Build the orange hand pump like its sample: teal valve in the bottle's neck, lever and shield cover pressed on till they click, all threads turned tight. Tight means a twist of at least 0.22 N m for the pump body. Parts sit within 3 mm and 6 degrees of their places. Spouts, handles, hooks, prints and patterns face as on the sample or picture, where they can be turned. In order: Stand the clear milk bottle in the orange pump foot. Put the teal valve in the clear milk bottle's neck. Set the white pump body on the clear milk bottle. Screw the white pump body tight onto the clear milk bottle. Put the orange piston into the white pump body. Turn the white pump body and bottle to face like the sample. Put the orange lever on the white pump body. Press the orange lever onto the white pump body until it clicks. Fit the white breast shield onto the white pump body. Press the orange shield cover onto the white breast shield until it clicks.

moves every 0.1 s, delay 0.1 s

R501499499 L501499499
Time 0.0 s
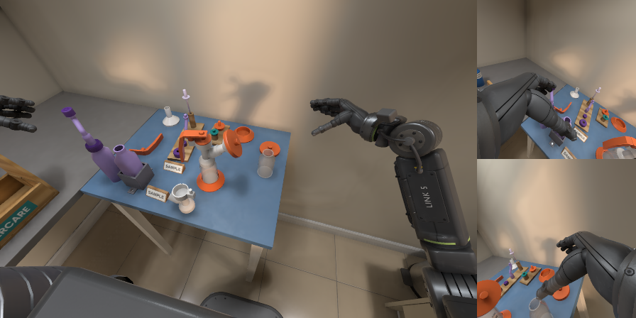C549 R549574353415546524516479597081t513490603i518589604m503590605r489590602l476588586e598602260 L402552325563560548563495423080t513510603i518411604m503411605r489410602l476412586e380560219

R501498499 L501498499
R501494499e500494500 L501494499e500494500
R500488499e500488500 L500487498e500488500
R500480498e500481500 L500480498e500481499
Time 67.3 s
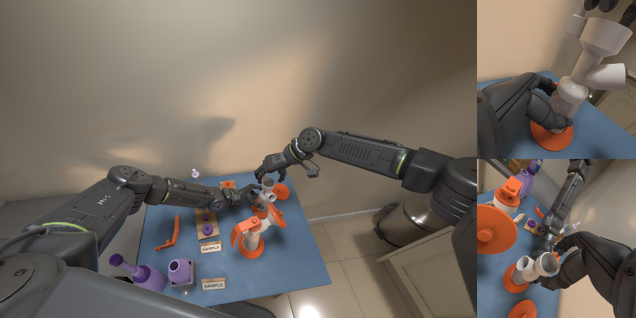C549 R526631344499600502400499503054t513506604i520573606m506573605r492533555l482533550e592564289 L524667345582550472467501406043t515493604i522437606m506436604r492464547l482465543e433595312

R500510499
R501504499500500500500 Lt498458487
hold
Rt500505500i500496500m500495500
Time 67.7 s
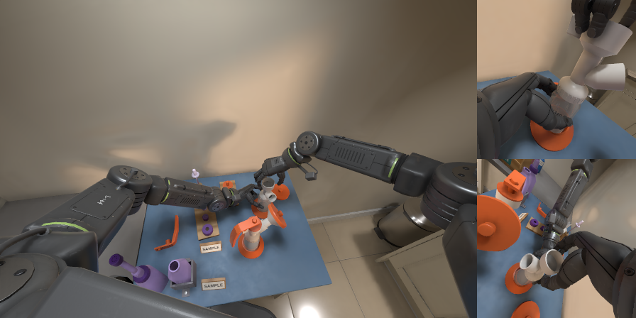C549 R526636344499600500400499501054t513506604i520573606m506573605r492533555l482533550e590567290 L524667345582550472467501406043t515493604i522437606m506436604r492464547l482465543e433595312

hold
Rt500505500i500496500m500495500
Rt500505500i500495500m500495500
Rm500495500
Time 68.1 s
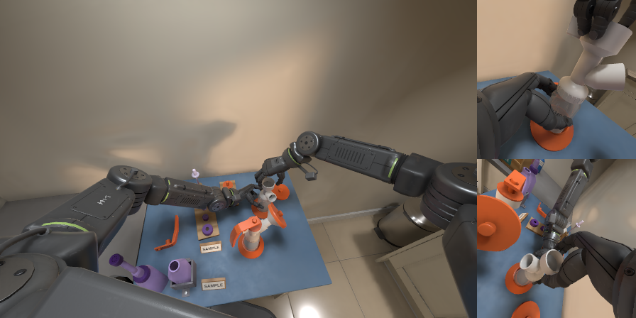C549 R526636344499600500400499501046t513510604i520569606m506569605r492533555l482533550e591567290 L524667345582550472467501406043t515493604i522437606m506436604r492464547l482465543e433595312

Rt500504500i500500499m500501500
Rt500504500i500501500
Rt500504500
Rt500504500
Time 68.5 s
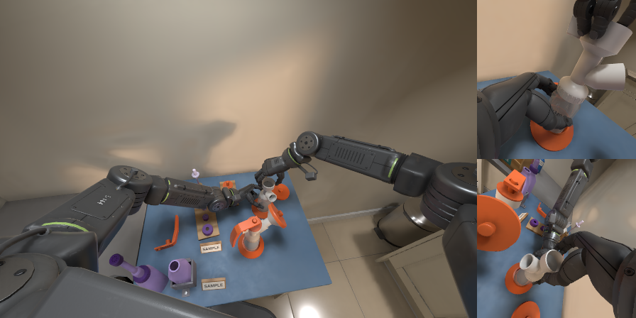C549 R526636344499600500400499501041t513515605i520569605m506569605r492533555l482533550e591567290 L524667345582550472467500406043t515493604i522437606m506436604r492464547l482465543e433595312

Rt500504500
Rt500502500i500498500m500498500 Lt497458488m500513497
Rt500510498i499494499m499494499r500501498l500500498
Rt501518495i499490499m499490498r500500497
Rt501520495i499489499m500490498
R500499500500505500500t502521494i499488499m500490498r500500498l501500498
R501499500500512500500m500490498r500500498e506492498
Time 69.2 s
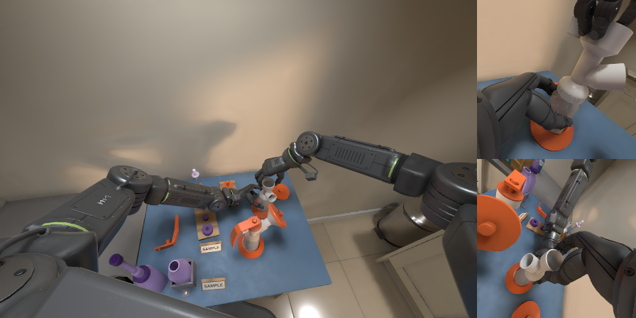C549 R526636343499600500400499501037t513519604i520568605m505567605r492534553l482533549e591567290 L524667345582550472467500406043t515493604i522437606m507436604r492464547l482465543e433595312

R502499499500519500500r500500498l501500498
R502499499500523500500r500500498l500500498
R501500499500524500500
R501499500500524500500t506520494m499489497r499500498l500500498e504478501
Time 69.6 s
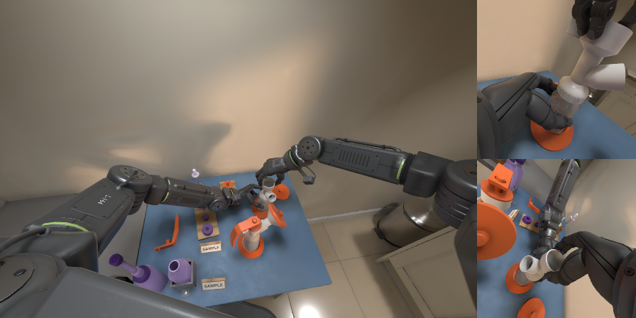C549 R526636343499600500402499520036t509519604i521568606m506567605r492533551l483533546e593564289 L524667345582550471467500406044t514493604i522437606m507436604r492464547l482465543e433595312

R501499500500520500500t508519494r499500498 L499505497
Rt510519495i497489498
R501499500500506500500
Rt512519495i496488498r500501499l500501499
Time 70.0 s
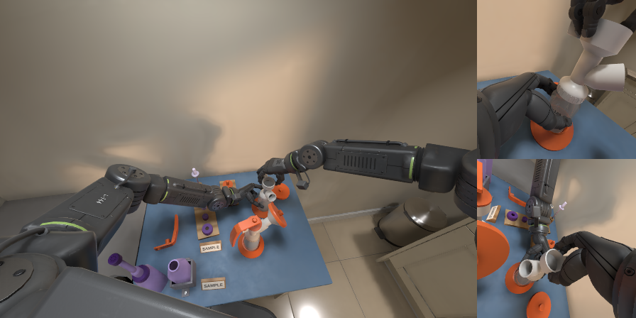C549 R526635343499600500409499542035t507520604i522568606m505567605r492533549l482533544e595556289 L524666344582550471467500406044t514492604i523437606m508436605r492464547l482465543e432594312

hold
R501499500500501500500t514520494
hold
Lt500459488i494529490
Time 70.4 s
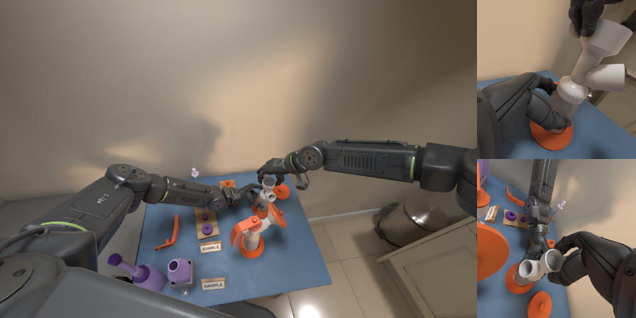C549 R526635343499600500410499543035t507520604i522568605m505567605r492534548l482534544e594556289 L524666344582550471466500406044t513492604i523437606m508435605r492464547l482465543e432594312

Rt514520494r500501499l500501499
Rt508510498i498494499m500495499r500501500 Lt499478497i497515496m499507498
Rt499500500i500499500m500499500r500499500l500499500 Lt501500500i502500500m500501500
R500499500t500499500i500501500m500501500r500499501l500499501 Lt500501500i502499500m500499500
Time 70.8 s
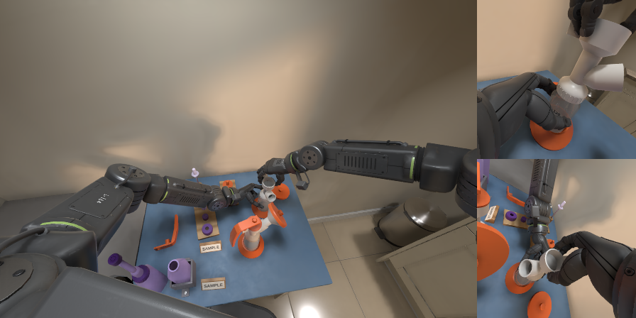C549 R526635343499600500410499543036t508519604i522568605m506567605r492535547l482535543e594556289 L524666344582550471466500406045t513493604i522436606m508435605r492464547l482465543e432594312

Rt500498500i500501500m500502500 Lt499502500i500499500m500499500
Rt501498500i500502500m500502500 Lt499501500m500498500
Rt501498500i500503500m500503500 Lt499502500i500499500m500498500
Rt502491500i499505500m500505500r500500502l500500501 Lt500504500i499491499m499492500r500500502l500501503
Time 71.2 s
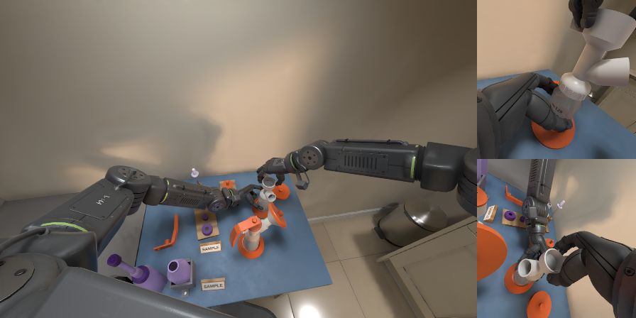C549 R526635343499600500410499544041t508517604i522570605m506569605r492534548l482534544e594555288 L524667344582550472467500406050t513496604i523433606m508433605r492464547l482465543e432595311

Rt503492500i498503500r500501504l500500503 Lt500503500i498490499r500501503l500501502
Rt503493500i498500500r500500504 Lt499500500i497493499m498495500r500502506l501502505
Rt503497500i499497500m500499500r500499503l501498503 Lt500498500i498499500l500501502
R500495498t502495500i499501500m500502500r500499503l501499503 L496498500t500503500i499496500m499494500r500500503l501502503
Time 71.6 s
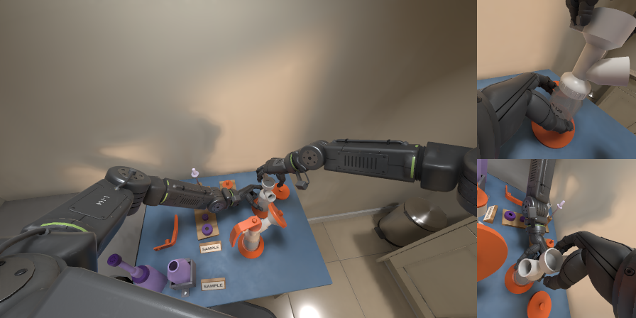C549 R526635343499600500410499544052t510509604i521574605m506574605r492534552l481534546e594555288 L524667344582550472467500406061t513499604i521424605m507426605r492465550l482466545e432595311

R500487498i500502500m500501500r500500502 L488495503t500506500i499493500m499492500r500500502l501501502
R502477494499499500500t501494500i500505500m500504500 L477489507r500500502l501501502e488484505
R505468486497498500500t500491500i500509500m500508500r500500501l500500501 L467484511501500502500e481476507
R510464475495497500500t500486500i500510500m500513500r500500501l500500501 L465477512502501506500t500492500i500509500m500508500l500500502
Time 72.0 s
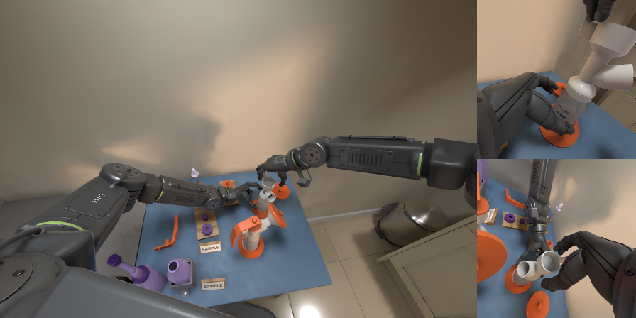C549 R527630342499600499410499543060t512503604i520576605m506576605r492533554l482533549e595553288 L519665345582550472467500406073t512503604i520418605m505418605r492466554l483468549e429594311

R515464462494495501500t500487499i500510499m500512500 L469469512504503512500t500487500i500513500m500512500r500500501
R520470452494495501500i500508499 L477464511506504517500t500487500i500513500m500512500
R523477444e532482466 L483461509507505520500t500488500i500512500m500512500
R524484441498499500500e533482461 L486461507507506521500t500488500i500512500m500512500
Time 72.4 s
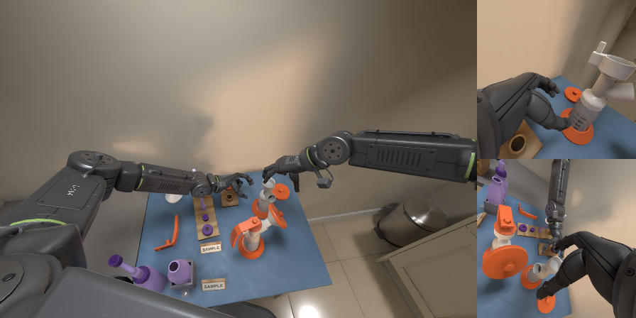C549 R532619329498600493408501539081t512489603i520588604m506589605r492533555l482533550e604546280 L508656351572563473465500406049t512491604i520430605m505430605r492466556l482468550e419584312

R524488439501501500500e532483456 L485461507507506521500t500495500i500505500m500506500
R522490440503503499500e532494451 L485463508507505521500t501490499i500504500m500504499r500500499l500499499
R520491444504504499500e533506446 L486467508508505521500t500501500m500502500r499500500l500499500
R517491452504504500500e528513448 L484477509508504521500t500497500i500504500m500504500e496484505
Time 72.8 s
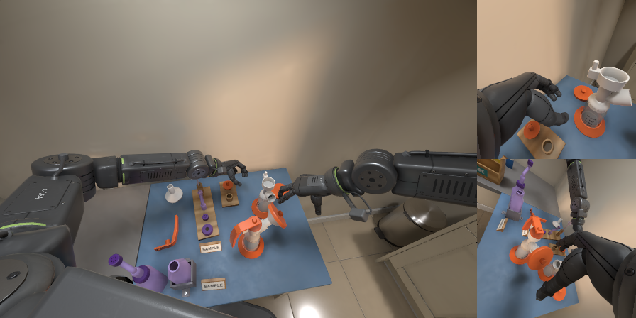C549 R541614309499600496409500540081t512489603i520589604m506589605r492533555l482533550e616540265 L502643354552582475459498409030t513481604i520439605m505439605r492466555l482467550e409581309

R514492461503503500500e521511456 L481492509508503521500t500495499m500503499e499490504
R509495473502502500500 L478507510509501520500t502478494i499511498m500510497r500500498l500500498e502497503
R504497485 L476518512510499520500t500499500i500501500m500500501r501500500l500501500
L478528513509497518500t501489497i499507498m500506499r501500499l500500499
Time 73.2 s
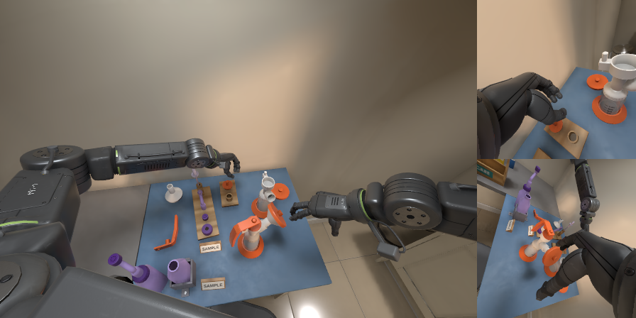C549 R545612297498600500410498544081t512489603i520589604m506589605r492533555l482533550e624543249 L494641359529594483457497410012t514470602i519446605m505445603r491466555l482467549e408576311

L482536515508493516500t499510503i501496501m500496502r500500501l500500501
L487538514507492513500
L491534512507492509500i501495501
L495524507505494506500
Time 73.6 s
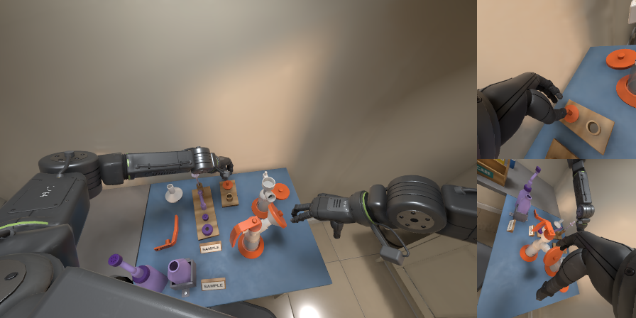C549 R545612296499600500410499544081t512489603i520589604m506589605r492533555l482533550e625544247 L488654364512599494464498407020t513476604i520444605m505443605r492466555l482467550e412581311

L497513503
hold
hold
hold
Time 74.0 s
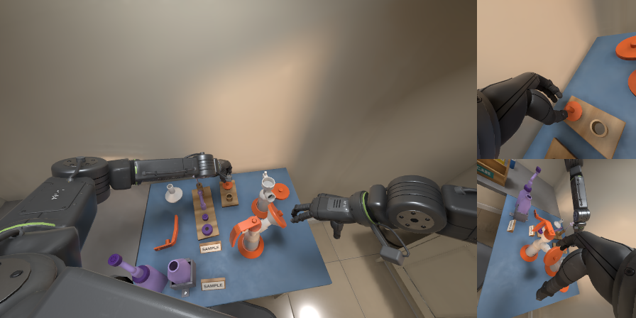C549 R545612296499600500410499544081t512489603i520589604m506589605r492533555l482533550e624544247 L487659366508600497468500405024t513479605i520442605m505442605r491466555l482467550e415585310

hold
hold
R499499498 L500499499
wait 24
L500507500
L501514500t500498500i500502500m500502500
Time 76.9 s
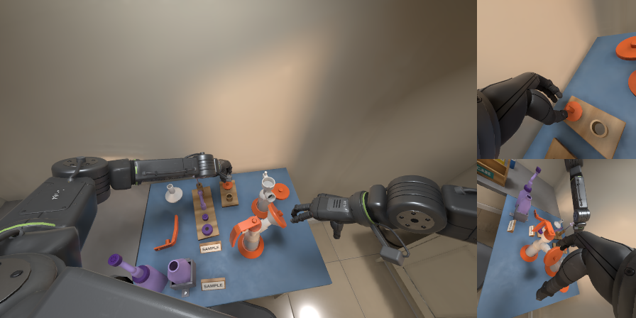C549 R545612296499600500410499544081t512489603i520589604m506589605r492533555l482533550e624544247 L487659366508600497468500405024t513479605i520442605m505442605r491466555l482467550e415585310

L501520500t500495499i500501500m500502499
L501520500t500499500i500501500m500502500
L501518500i500501500
L501514499
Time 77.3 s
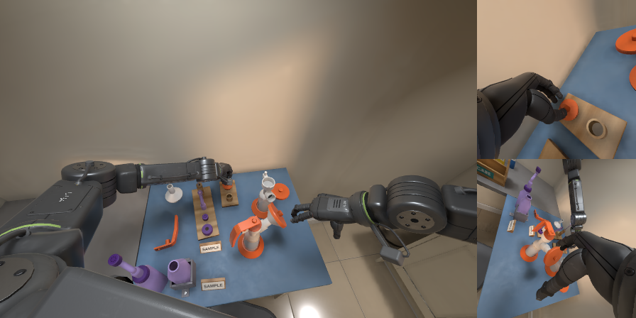C549 R545612296499600500410499544081t512489603i520589604m506589605r492533555l482533550e624544247 L487666366508600497468500405019t513476604i520443605m505444605r491466555l482467550e417588310

L500508499
hold
hold
Lt500497500i500502500m500503500
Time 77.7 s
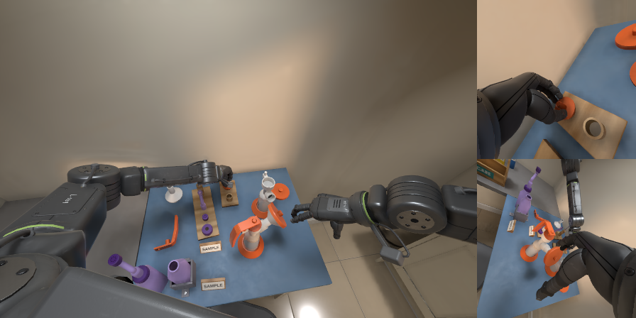C549 R545612296499600500410499544081t512489603i520589604m506589605r492533555l482533550e624544247 L488668366508600497468500405020t513477605i520444605m505444605r491466555l482467550e419590309

Lt500495500i500504500m500505500
Lt500495500i500504500m500505500
Lt500495500i500504500m500505500
Lt500495500i500504500m500505500
Lt500495500i500504500m500506500
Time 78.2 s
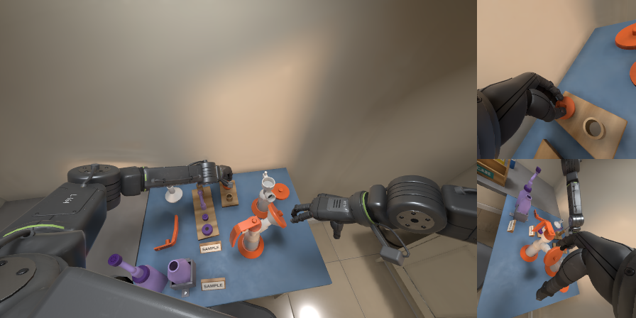C549 R545612296499600500410499544081t512489603i520589604m506589605r492533555l482533550e624544247 L488668366508600497468500405010t513472605i520448605m505450606r491466555l482467550e419590309

Lt500497500i500505500m500506500
Lt500498499i500501500m500502499
Lt500492497i499502499m500503498r500500499l501500499
Lt501486495i498504498m500504497r500500497l501500498
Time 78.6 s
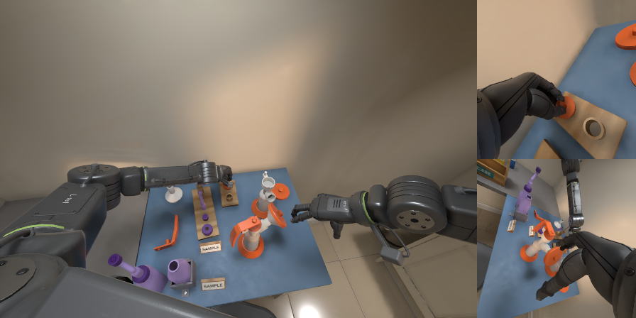C549 R545612296499600500410499544081t512489603i520589604m506589605r492533555l482533550e624544247 L488668366508600497468500405006t513471605i521452606m505454607r491466555l482467550e419590310

Lt501485494i498506497m500506496
Lt501486495l501500498
Lm499507496r500500498l500500498
Lt501488496r500500498
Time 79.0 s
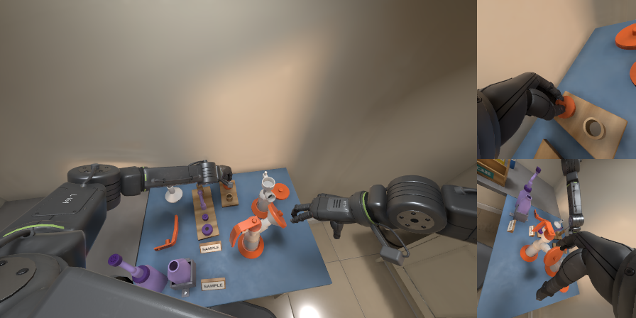C549 R545612296499600500410499544081t512489603i520589604m506589605r492533555l482533550e624544247 L488668366508600497468500405004t513468604i520451605m506453606r492466553l482467548e419590309

Li499507498r500500498l500500498
Lt501490496i499506498m500506497r500500498
Lt500492497i499505498m500504498r500500498l500499498
Lr500500498
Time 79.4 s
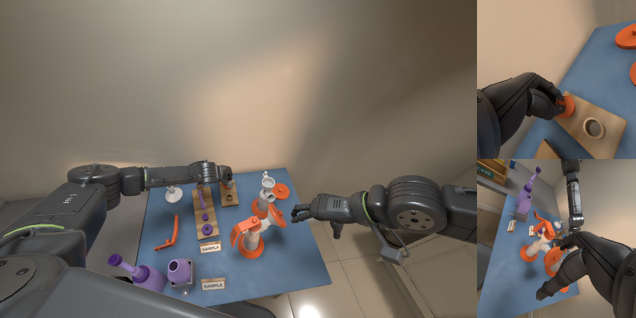C549 R545612296499600500410499544081t512489603i520589604m506589605r492533555l482533550e624544247 L488668366508600497468500405004t513468604i520451605m505453605r492466551l482467546e419590309

Lr500499498l500499498
L499500500
hold
hold
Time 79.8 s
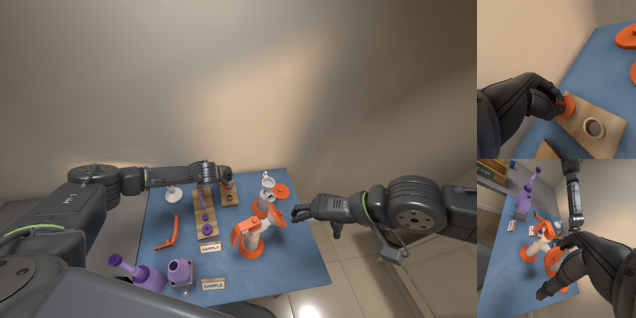C549 R545612296499600500410499544081t512489603i520589604m506589605r492533555l482533550e624544247 L488669366508600497468500405004t513469604i520451605m505453605r492466548l482466544e419590309

Li499505499r500499499l500499499
hold
hold
hold
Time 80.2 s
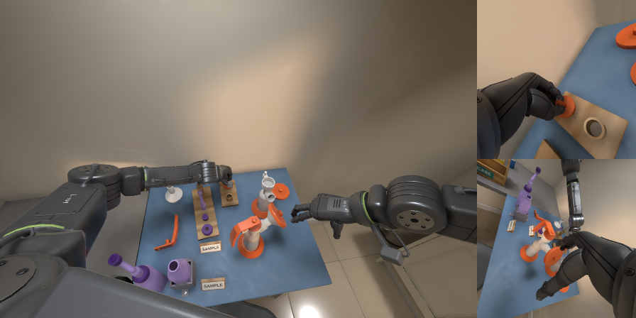C549 R545612296499600500410499544081t512489603i520589604m506589605r492533555l482533550e624544247 L487669367508600497468500405004t513469604i520451605m505453605r492465548l482465543e419590310

hold
hold
L500491499e498492503
L500481498500501500500
L504468496500502499500
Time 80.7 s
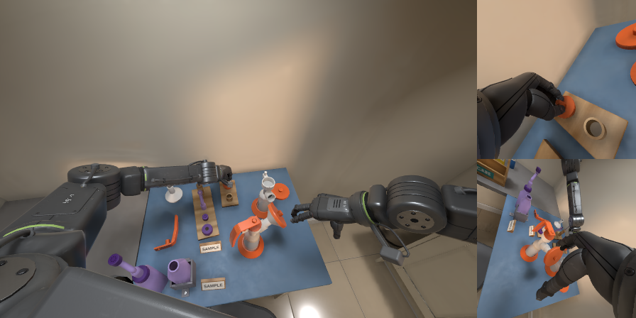C549 R545612296499600500410499544081t512489603i520589604m506589605r492533555l482533550e624544247 L487668367508600497468500405004t513469604i520451605m505453605r492465547l482465543e419590310

L509460492499504499500
L515451488499506499500
L519446485498508499500t500491497i499506498r500499500
L522442484498509498500t501489496i499507497m500505498e496474510
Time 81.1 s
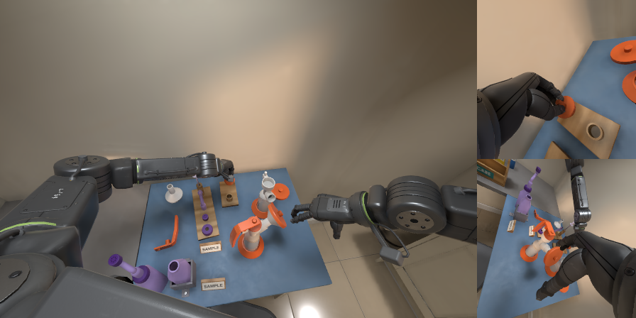C549 R545612296499600500410499544081t512489603i520589604m506589605r492533555l482533550e625544247 L490656364509600496464500407004t513469604i520451605m505453605r492465547l482465543e415584311

L524442483498509498500t501488496i499508497e497473510
L526443481499509498500e502475511
L528444479499509499500i498507498
L531446477499510499500
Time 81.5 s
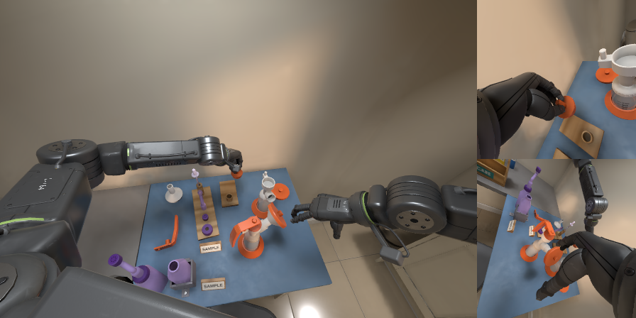C549 R545612296499600500410499544081t512489603i520589604m506589605r492533555l482533550e624544247 L498636359510599494455499411003t513468604i521451605m505453605r492464547l482465543e414575314

L534449475499511499500
L539457473500512500500
L543467472501513501500
L543487474503513502500t501491497i499507497e534495514
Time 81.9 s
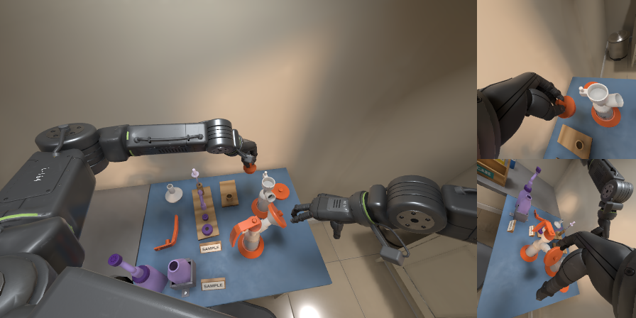C549 R545612296499600500410499544081t512489603i520589604m506589605r492533555l482533550e625544247 L510618351510599492444499417003t513468604i520451605m505453605r492464547l482465543e418568319

L539507478504512503500t501492498i499506498m500504499
L526520486503508502500t501493498
L514524492502505501500
L504517496t501492497
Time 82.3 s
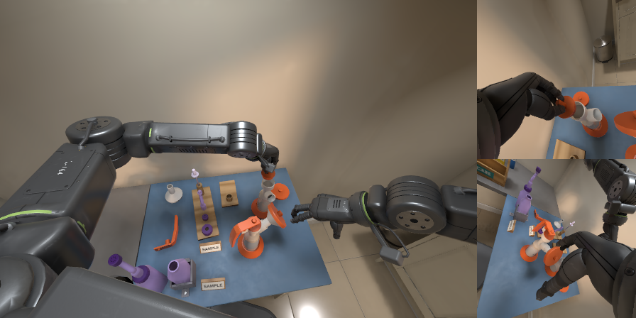C549 R545612296498600500410499544081t512489603i520589604m506589605r492533555l482533550e624544247 L524617343506600495433500426004t513469604i520451605m505453606r492464547l482465543e429569323

hold
hold
hold
hold
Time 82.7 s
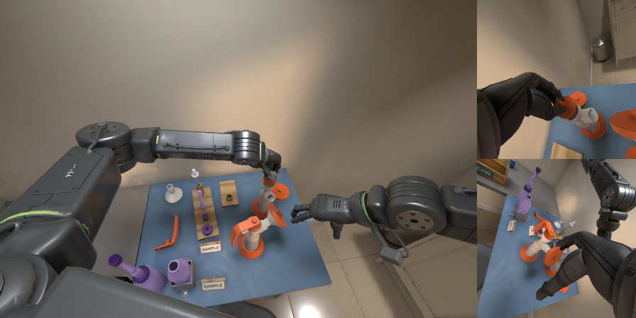C549 R545612296499600500410499544081t512489603i520589604m506589605r492533555l482533550e624544247 L525622342506600495431501428004t513469604i520451605m505454606r492464547l482465543e431571322

hold
hold
hold
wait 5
L498508500
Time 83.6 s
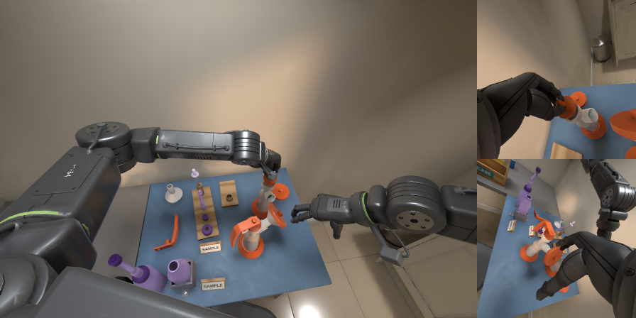C549 R545612296498600500410499544081t512489603i520589604m506589605r492533555l482533550e624544247 L525622342506600495431501428004t513469604i520451605m505454606r492464547l482465543e430571322

L497516501501500499500
L497521501
L498520500
L499513500
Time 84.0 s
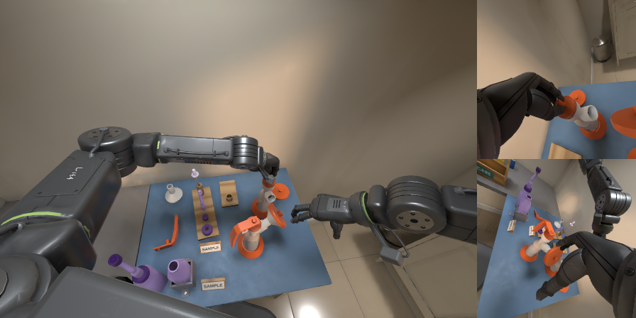C549 R545612296498600500410499544081t512489603i520589604m506589605r492533555l482533550e624544247 L525626343506600496431501428004t513469604i520451605m505454606r492464547l482465543e430574321

L499508499
L499504499t501490497i498507497m500503498
Lt502488497i498508497m500504498
Lt502488496
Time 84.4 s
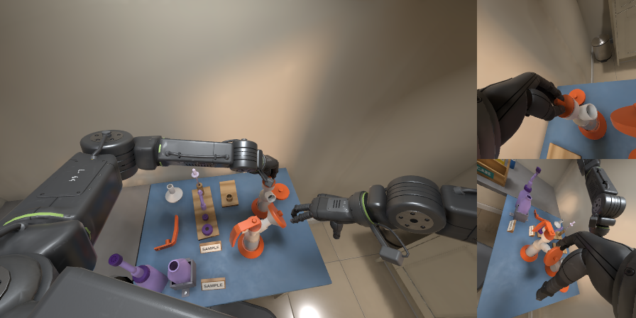C549 R545612296498600500410499544081t512489603i520589604m506589605r492533555l482533550e624544247 L524629343507600496431502428003t512469604i520451605m505455605r492464547l482465543e430576321

Lm500503498
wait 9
L499499499
hold
hold
hold
hold
hold
hold
Li498509496m499503499
hold
Lt501493498i499506498m500502500
Lt500499500i500501500m501500500
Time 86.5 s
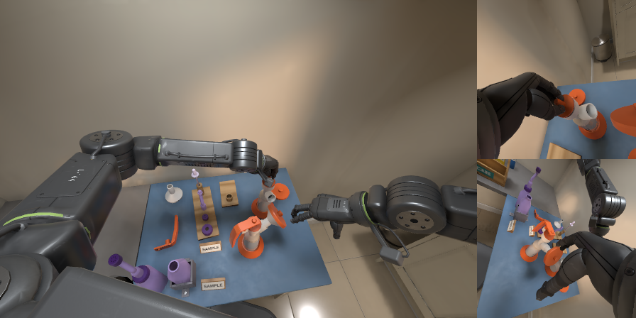C549 R545612296498600500410499544081t512489603i520589604m506589605r492533555l482533550e624544247 L524629343507600496431502428003t513468604i520451605m505455605r492464547l482465543e430576321

Lt500501500i500499500m501499500
Lt500502500i500498500m500498500
Lt500502500i500498500m500497500
Lt500502500i500498500m500497500
Lt500505500i500496500m500493500r500500501l500501502
Lt501506500i499497500r500503503l500501503
Lt501506500r500502505l501502505
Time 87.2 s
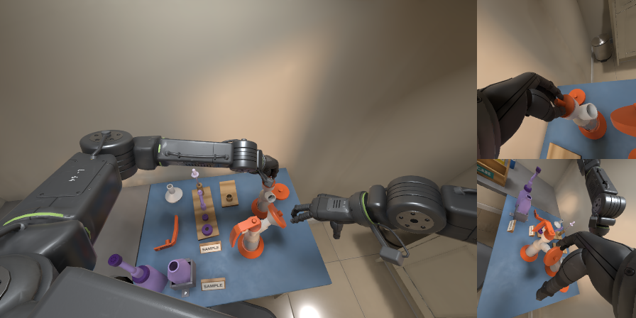C549 R545612296498600500410499544081t512489603i520589604m506589605r492533555l482533550e624544247 L524629343506600496431502427011t512472604i521447605m506450605r492464547l482465543e430576321

Lr500501503l500501503
L499496499t500505500i500498500m500497500r500500502l500500503
L499489499t500503500r500500502l500500501
L499481499501502500500t500504500i500496500m500495500l500500501
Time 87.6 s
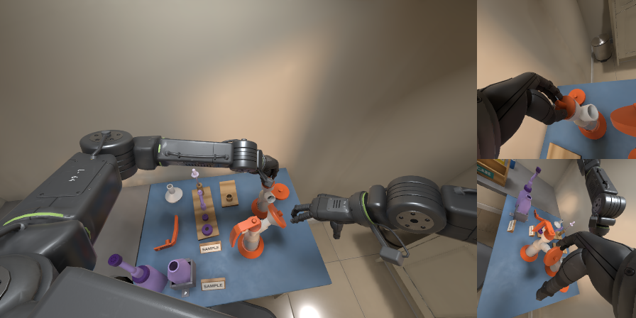C549 R545612296498600500410499544081t512489603i520589604m506589605r492533555l482533550e624544247 L524629343506600496431502428020t513478604i520445605m505446605r492466552l482467547e430575321

L500477499501506501500t500508500i500491500m500490500l500500501
L500479499502512502500t500512500i500486500m500486500r500500502
L500486498502517502500t500515500i500484500m500484500r500500502l501501502
L500495498502521502500
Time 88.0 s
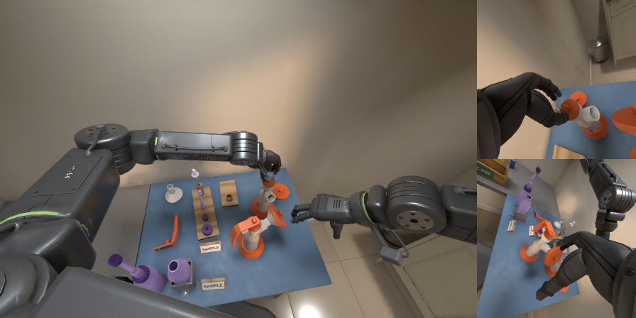C549 R545612296498600500410499544081t512489603i520589604m506589605r492533555l482533550e624544247 L525622343505600497427502432037t513486604i520436605m506436605r492466554l481466549e429572322

L501502498502523502500
L501506498503523502500
L501508497503521502500
L501510498502518502500
